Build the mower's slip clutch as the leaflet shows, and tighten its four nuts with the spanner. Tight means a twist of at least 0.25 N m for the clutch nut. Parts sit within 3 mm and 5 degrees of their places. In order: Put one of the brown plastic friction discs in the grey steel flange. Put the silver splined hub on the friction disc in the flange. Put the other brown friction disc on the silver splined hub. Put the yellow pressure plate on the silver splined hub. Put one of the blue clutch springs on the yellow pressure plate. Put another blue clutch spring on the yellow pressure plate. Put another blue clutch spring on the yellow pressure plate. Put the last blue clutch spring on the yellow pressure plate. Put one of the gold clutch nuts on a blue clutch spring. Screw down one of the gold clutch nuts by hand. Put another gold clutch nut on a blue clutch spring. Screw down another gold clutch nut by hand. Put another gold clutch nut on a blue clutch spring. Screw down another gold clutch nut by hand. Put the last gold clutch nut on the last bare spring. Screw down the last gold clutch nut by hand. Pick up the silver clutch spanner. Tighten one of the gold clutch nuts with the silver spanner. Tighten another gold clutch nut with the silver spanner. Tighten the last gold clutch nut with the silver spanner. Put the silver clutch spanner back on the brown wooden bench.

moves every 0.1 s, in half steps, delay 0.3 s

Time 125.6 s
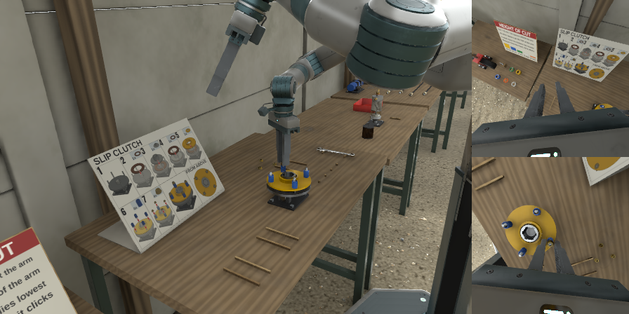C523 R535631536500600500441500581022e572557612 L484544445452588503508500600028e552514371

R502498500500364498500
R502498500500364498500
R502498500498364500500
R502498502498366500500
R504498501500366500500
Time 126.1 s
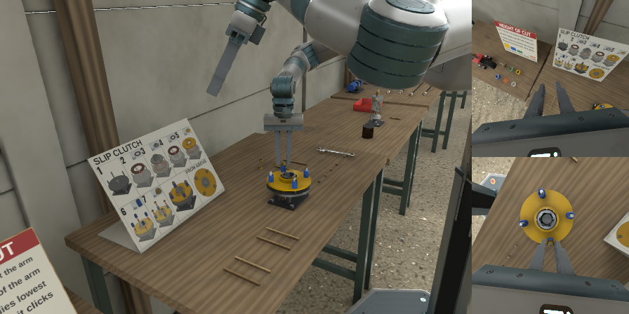C523 R535631536500600500400500493022e567549613 L484544445452588503508500600028e552514371

R502496502500364500500
R502498500500364500500
R502498502500364500500
R502498502500364500500
R502498502500364500500e480460489
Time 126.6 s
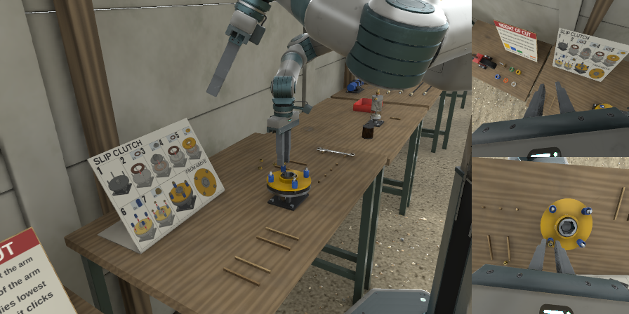C523 R535631536500600500452500412022e564541613 L485544445452588503508500600028e552514371

R502498502500372500500
R502498500500410500500
hold
hold
hold
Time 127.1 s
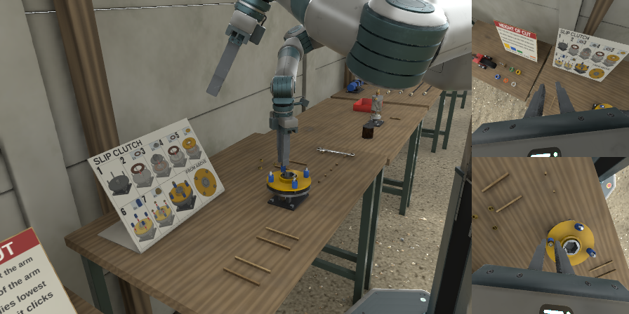C523 R535631536500600500543500409022e561534611 L484544445452588503508500600028e552514371

R502498502500500500500
hold
R502498502500500500487
hold
hold
R502500502
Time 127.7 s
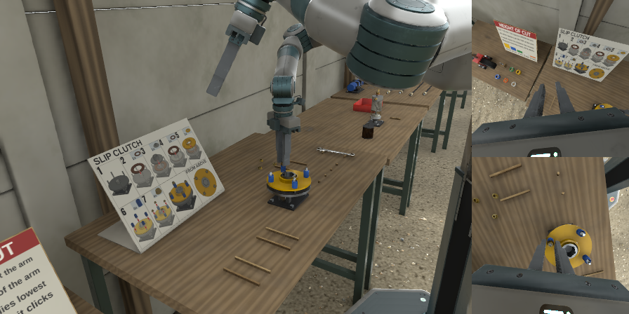C523 R535630536500600500548500412012e560533611 L484544445452588503508500600028e552514371

R502500502500506500496
R502500502500544500500
R502500502500588500500
R502500502500620500500
R502500502500632500500
R502500502500636500500
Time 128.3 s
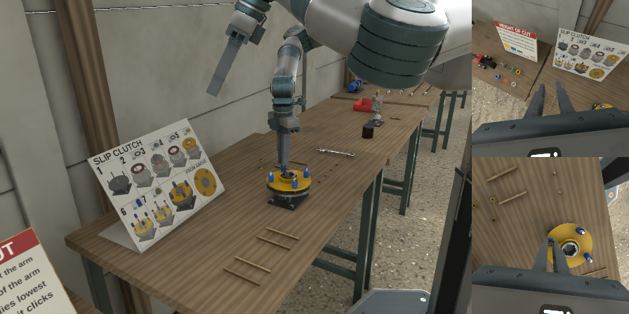C523 R535631536500600500529500404012e561535612 L484544445452588503508500600028e552514371

R502498502500636500500
R502498502500636500500
R502498502500636500500
R502498502500636500500e514532500
R502498502500636500500
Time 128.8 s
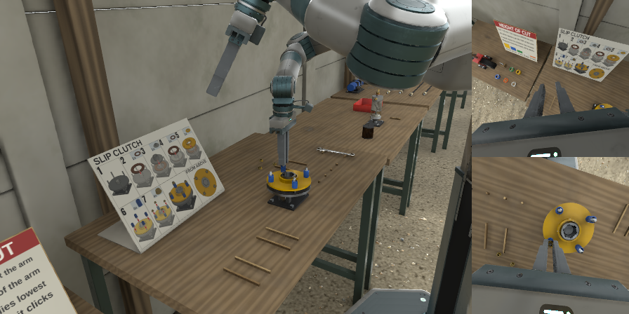C523 R535631536500600500435500424012e565543613 L484544445452588503508500600028e552514371

R502498502500636500500
R502498502500636500500
R503498504500634500500
R503498504500634500500
R503498504500636500500
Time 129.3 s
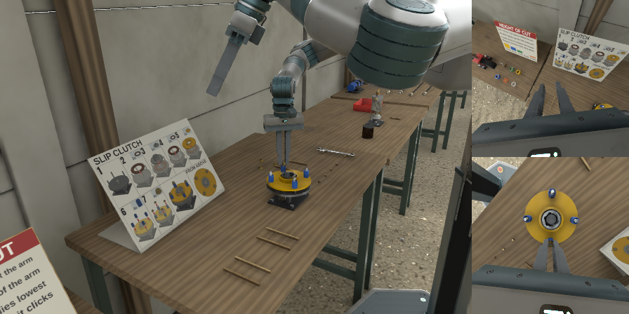C523 R535631535500600500400500504012e568549613 L484544445452588503508500600028e552514371

R502498502500636500500
R502498502500636500500
R502498502500636500500e516538489
R502498502500636500500
R502498502500636500500
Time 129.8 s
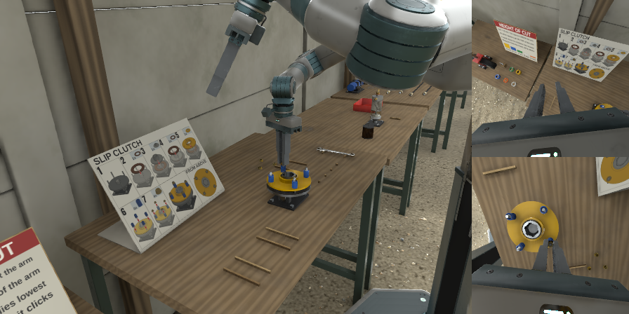C523 R535631536500600500459500591012e573560611 L484544445452588503508500600028e552514371

R502498502500634500500
R502498502500634500500
R502498502500634500500
R502498502500636500500
R502498502500636500500
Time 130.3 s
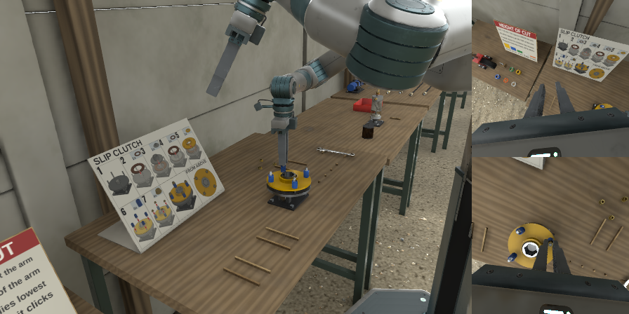C523 R535631536500600500546500589012e577567610 L484544445452588503508500600028e552515371

R502498502500628500500
R502498502500592500500
hold
hold
hold
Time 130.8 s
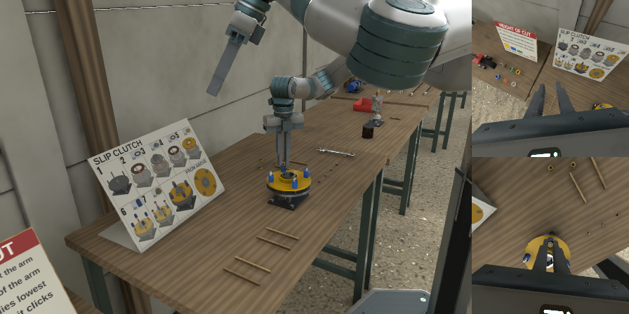C523 R535631536500600500600500505012e584579603 L484544445452588503508500600028e552515371

hold
R502498502500500500510
hold
hold
hold
R502498502500492500500
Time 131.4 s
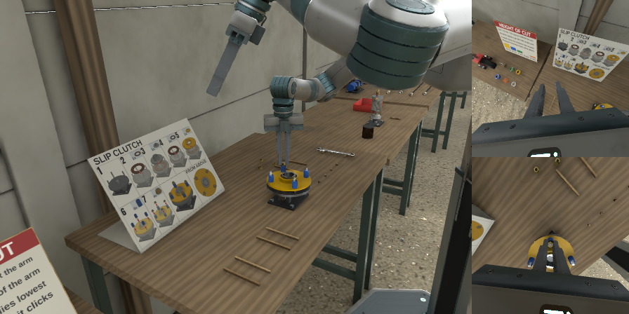C523 R535631536500600500600500498022e584579603 L484544445452588503508500600028e552515371

R502498502500456500500
R502498502500412500500
R502498502500380500500
R502498500500368500500
R504498501500366500500
R504498501500364500500
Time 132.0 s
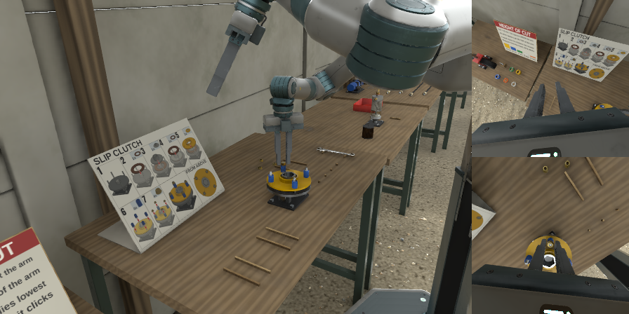C523 R535631536500600500596500529022e582575605 L484544445452588503508500600028e552515371

R504498499498364498500
R502498500498364498500
R500498502498366500500
R502498502500366500500
R502498502500364500500e473452509
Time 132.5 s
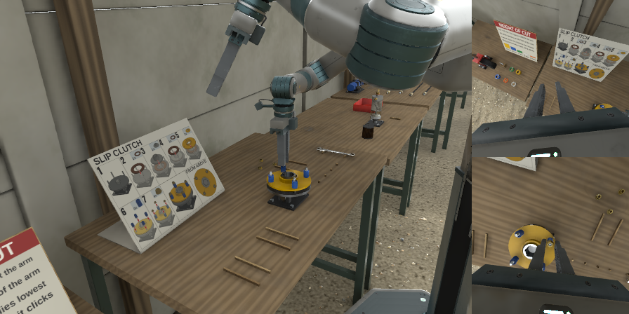C523 R535631536500600500527500596022e576565610 L484544445452588503508500600028e552515371

R504498499500364500500
R502498502498364500500
R502498502500366500500
R502498502500366500500
R502498500500364500500
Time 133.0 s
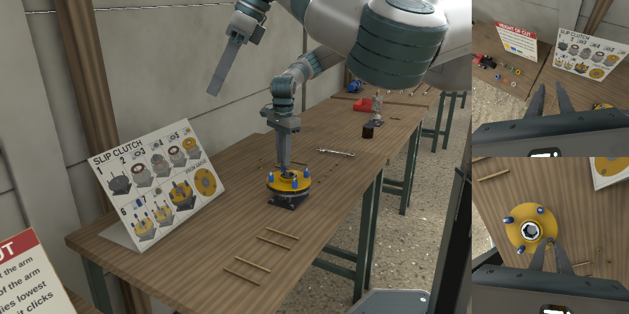C523 R535631536500600500433500575022e571555612 L484544445452588503508500600028e552515371

R502498500500364498500
R502498500500364498500
R502498500500366500500
R502498502500364500500
R502498502500364500500
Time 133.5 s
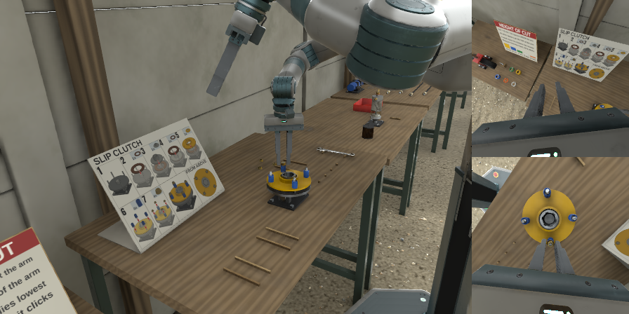C523 R535631536500600500401500484022e567547613 L484544445452588503508500600028e552515371

R502498502500364500500e481458495
R504498501500366500500
R502496502500366500500
R502498500500364500500
R502498500500372500500
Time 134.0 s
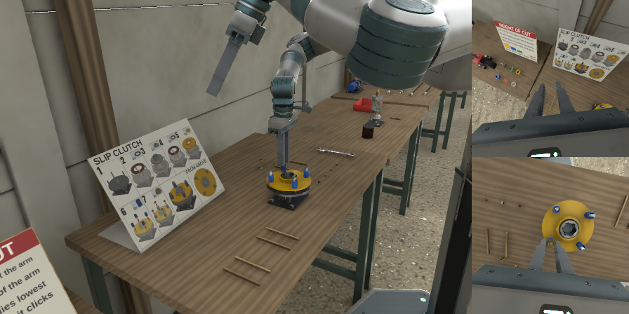C523 R535631536500600500461500408022e563539612 L484544445452588503508500600028e552514371

R502498500500408500500
hold
R502498502
hold
hold
